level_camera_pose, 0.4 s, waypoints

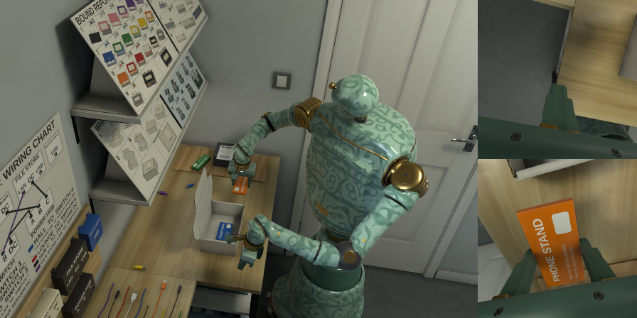R 71 1256 1465, 2 99 15, -99 0 16, 57. L 67 1237 998, -25 97 3, 16 1 99, 0. Base. Camera 1375, 3 61 79, 100 -5 0
R518814616502599515401500516057 L517809500475597503516501599000 B500500500

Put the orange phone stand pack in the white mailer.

R506814580502599514401500515048
